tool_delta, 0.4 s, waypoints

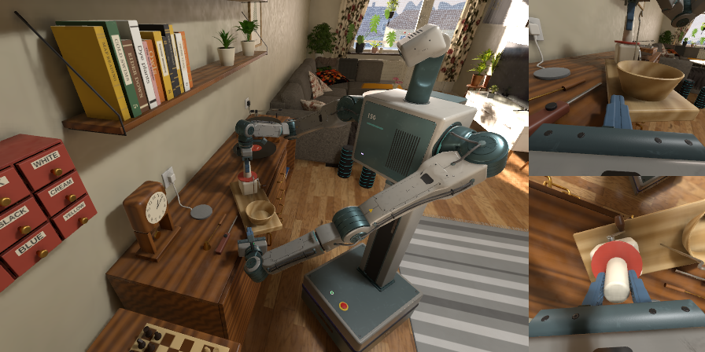R -91 651 1066, 0 100 0, 15 0 -99, 36. L -68 778 760, -17 9 98, 99 0 17, 0. Camera 817, 0 55 84, 100 1 0

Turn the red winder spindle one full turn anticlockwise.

R501500499498500381490 L494501500500498499501
